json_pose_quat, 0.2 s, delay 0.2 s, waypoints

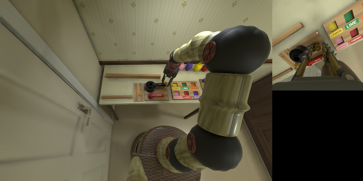R 530 2 108, -1 0 -100, -39 -92 1, 34. Camera 41 198 866, 46 4 -89, 10 -100 0
{"arm": {"position": [0.530, 0.002, 0.108], "rotation": [0.003, 0.980, -0.200, -0.006], "gripper": 0.034}}

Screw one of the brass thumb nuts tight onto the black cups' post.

{"arm": {"position": [0.529, 0.002, 0.108], "rotation": [0.004, 0.984, -0.176, -0.005], "gripper": 0.019}}
